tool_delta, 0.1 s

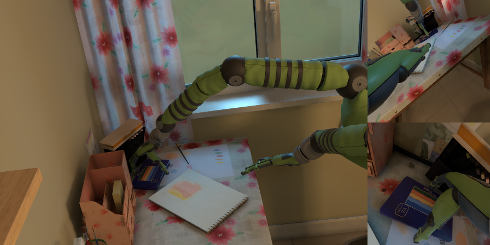R -290 1106 1571, 4 100 -1, -96 4 27, 118, tips 16 -28 141, 23 110 144, 6 110 143. L 200 1081 1374, -20 98 5, 94 21 -26, 31, tips 63 -122 85, 27 -162 112, 4 -174 119. Camera 1125, -7 49 87, 99 14 0

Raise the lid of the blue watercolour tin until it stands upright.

R500500500t500505501i500498500m500497500 L500500500500500500501t500500500i500500500m500500500
